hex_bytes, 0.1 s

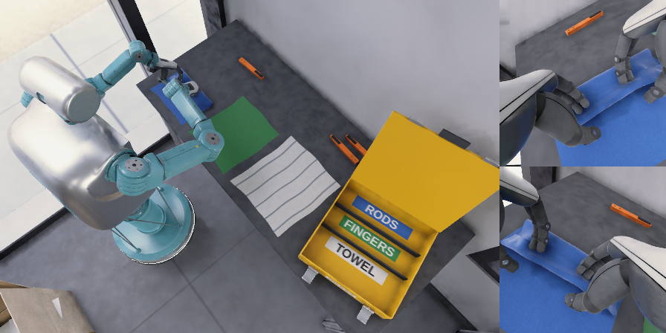R -343 1300 899, -35 93 13, 73 18 66, 37, tips 15 21 124, 21 72 126, 4 74 126. L -407 1299 972, 7 93 -36, -78 -17 -60, 36, tips 15 -21 125, 21 -72 125, 4 -73 125. Base. Camera 1339, -4 92 39, 100 4 0

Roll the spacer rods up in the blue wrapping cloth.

7F57DE81F800800800A048008008008008008007F77EE7F67F782381C8008008009E8800800800800800800800800800800800800
